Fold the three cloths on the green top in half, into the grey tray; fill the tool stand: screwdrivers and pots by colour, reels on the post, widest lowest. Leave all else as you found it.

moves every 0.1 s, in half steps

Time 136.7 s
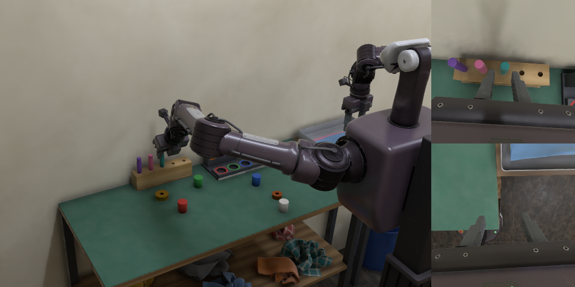C529 R637715672500600500581500558060e704632642 L465733643470582549586500552028e506656538

L491534520
L490532518
L492524514
L497514510
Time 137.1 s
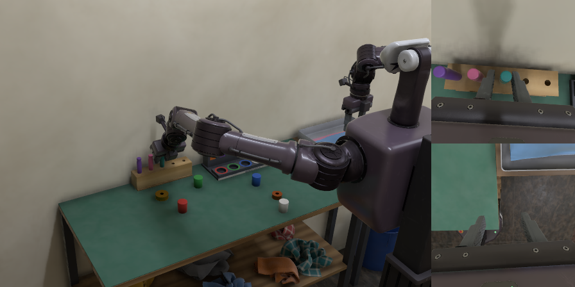C529 R637715672500600500581499558060e704632642 L462740647470582549586500552028e507660545

L500506504
hold
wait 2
L501498498500500500472
hold
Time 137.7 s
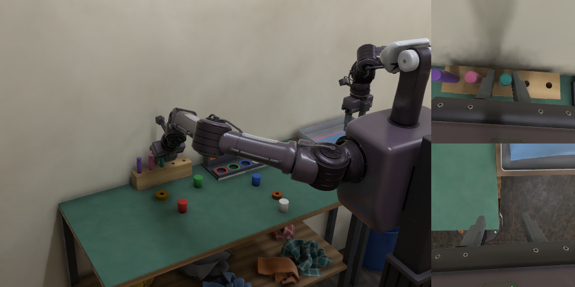C529 R637715672500600500581500558060e704632642 L462742648470582550586500552028e507660546

hold
hold
hold
hold
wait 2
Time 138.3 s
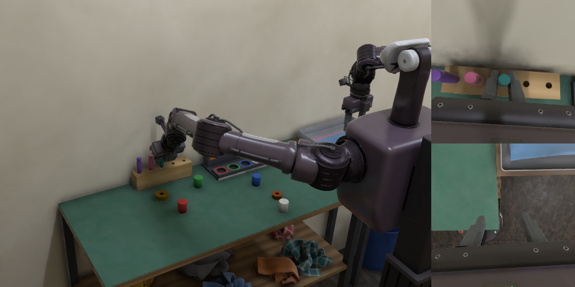C529 R637715672500600500581500558060e704632642 L462742648470582550586500552016e507660546

L503484499
L503468499
L503454499
L502446496e504474505
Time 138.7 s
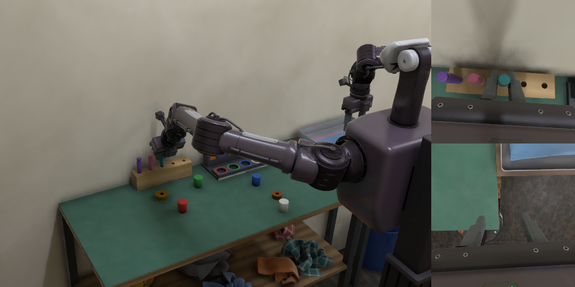C529 R637715672500600500581500558060e704632642 L462736648470582550586500552016e507658545

L502442496e504474505
L503442499
L503444499498498499500
L501444498
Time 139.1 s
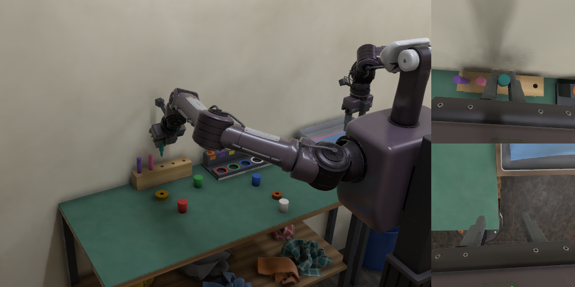C529 R637715672500600500581499558060e704632642 L462724648470582549585500552016e508653544

L503442499500500500500
L504442500
L513444505
L525450513e512476520
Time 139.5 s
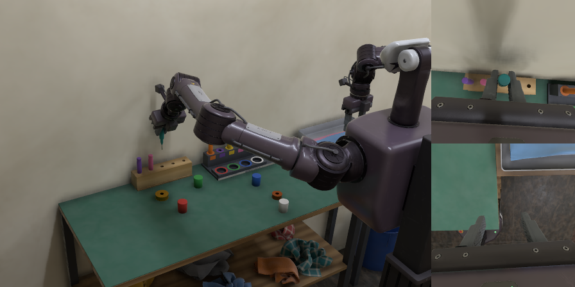C529 R637715672500600500581499558060e704632642 L463711648470582549585500552016e509649544

L547464526e513478526
L569478537e514484533
L577490542e515490540
L579496543e516492543
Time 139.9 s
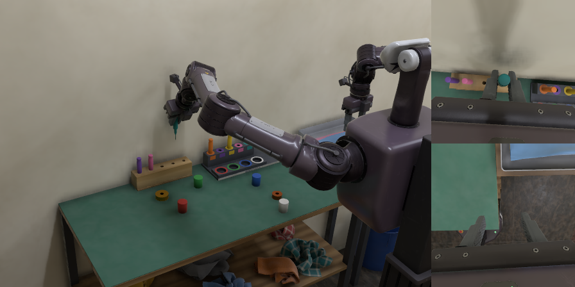C529 R637715672500600500581500558060e704632642 L476706656470582549585500552016e512645549

L579500543e519492545
L577498542
L579498543
L579498543
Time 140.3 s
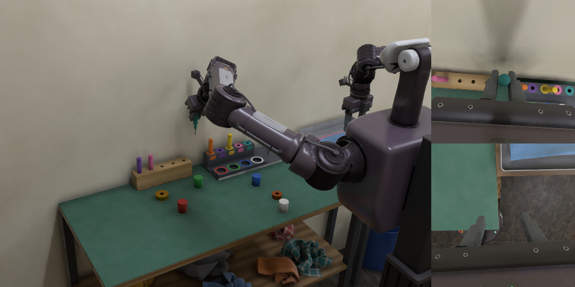C529 R637715672500600500581500558060e704632642 L493706667470582549585500552016e516643558

L577500542
L577498542e536494556
L577498542e540492556
L577496542e543496555
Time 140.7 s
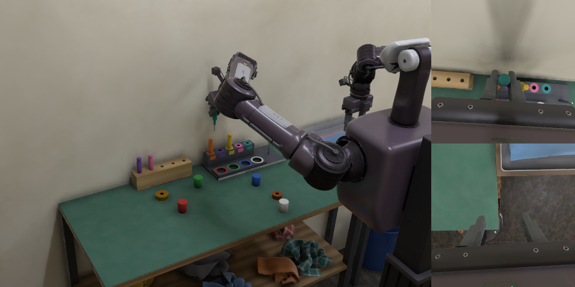C529 R637715672500600500581500558060e704632642 L510706677470582549585500552016e523641569

L578498540
L578498540
L576498541
L576500541
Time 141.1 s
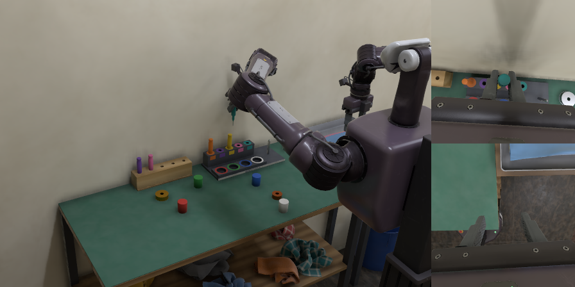C529 R637715672500600500581500558060e704632642 L527706687470582549585500552016e533642580

L574504540e563508552
L567510536e561510547
L541522520
L513534505
